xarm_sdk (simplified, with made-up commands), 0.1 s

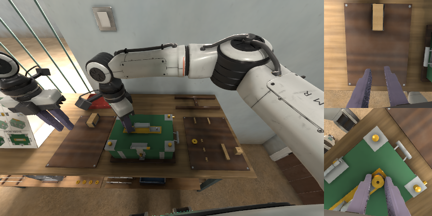R 427 111 933, 0 0 -100, 82 57 0, 29. L 438 356 951, -1 0 -100, 5 -100 0, 28. Base. Head -6 46. Camera 150 -8 1317, 69 -7 -72, -10 -99 0
right.set_servo_cartesian([427.0, 111.3, 932.9, 179.8, 0.1, 124.5])
right.set_gripper_position(194)
left.set_servo_cartesian([438.3, 356.1, 951.5, -179.9, 0.4, 2.6])
left.set_gripper_position(185)
base.move(0.0, 0.0, 0.0)
head.move(-5.8, 45.8)

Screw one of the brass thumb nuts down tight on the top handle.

right.set_servo_cartesian([427.0, 110.3, 932.9, 179.8, 0.1, 150.5])
left.set_servo_cartesian([438.3, 356.1, 952.0, -179.9, 0.3, 2.6])
base.move(-0.2, 0.0, 0.0)
